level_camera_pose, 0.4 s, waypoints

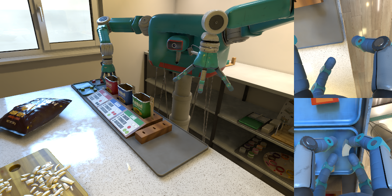R -234 422 1120, 0 100 -1, 98 -1 -17, 28, tips 0 -21 123, 20 0 122, 0 20 123, -21 0 123. L 195 240 613, -4 100 1, 33 0 94, 40, tips 0 26 123, 95 0 110, 0 -26 123, -96 0 109. Base. Camera 449, 1 42 91, 100 -2 0
R442605530500600499598499483028t500500500i500500500m500500500r500500500 L549560403496600501533500594040t500500500i500500500m500500500r500500500 B500500500

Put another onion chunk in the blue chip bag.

R441607530500600499598499483028 Li502500498r500500501
